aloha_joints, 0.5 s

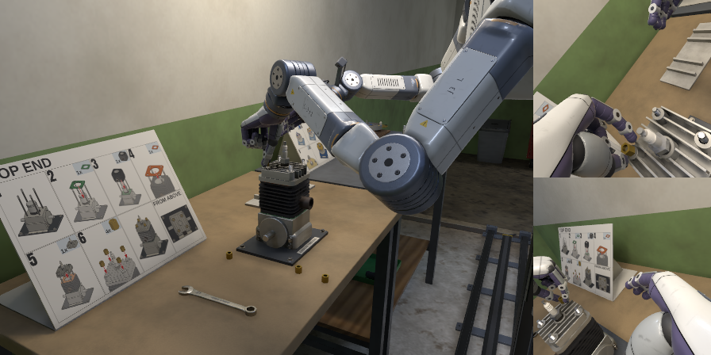R joints 8 52 -23 112 85 -37 29, 490 -161 251, -8 82 -57, 100 9 0, 96, tips 15 -20 119, 21 114 120, 4 115 121, -13 115 117, -28 112 97. L joints 31 22 -40 106 34 -75 8, 540 42 215, 5 -3 -100, -77 64 -6, 0, tips 4 -37 124, 27 -57 125, 7 -45 70, -10 -41 62, -21 -40 56. Torso joints 901. Base. Camera 269 975 469, 26 -92 -29, -96 -28 0
[0.548, 0.377, -0.695, 1.854, 0.585, -1.301, 0.135, 0.00, 0.004, -0.037, 0.124, 0.027, -0.057, 0.125, 0.007, -0.045, 0.070, -0.010, -0.041, 0.062, -0.021, -0.040, 0.056, 0.143, 0.913, -0.397, 1.948, 1.477, -0.649, 0.510, 1.00, 0.015, -0.020, 0.119, 0.021, 0.114, 0.120, 0.004, 0.115, 0.121, -0.013, 0.115, 0.117, -0.028, 0.112, 0.097, 0.901, 0.000, 0.000, 0.000]

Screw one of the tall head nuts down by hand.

[0.548, 0.377, -0.695, 1.854, 0.585, -1.300, 0.134, 0.02, 0.017, -0.036, 0.122, 0.016, -0.057, 0.124, 0.007, -0.045, 0.069, -0.010, -0.041, 0.062, -0.021, -0.040, 0.056, 0.143, 0.913, -0.398, 1.947, 1.477, -0.650, 0.510, 1.00, 0.016, -0.021, 0.119, 0.021, 0.114, 0.119, 0.004, 0.115, 0.121, -0.013, 0.115, 0.117, -0.028, 0.112, 0.097, 0.901, 0.000, 0.000, 0.000]
